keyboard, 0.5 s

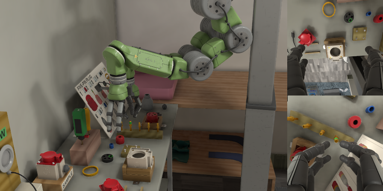R -92 696 1509, 0 100 0, -96 0 -27, 20, tips 18 -18 147, 18 18 147, -18 18 146, -18 -18 146. L -106 574 1199, 0 100 0, 29 0 96, 126, tips 18 74 147, 18 -74 147, -18 -74 147, -18 74 147. Base. Camera 1582, -1 37 93, 100 4 0

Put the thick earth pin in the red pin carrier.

R> a3 f23
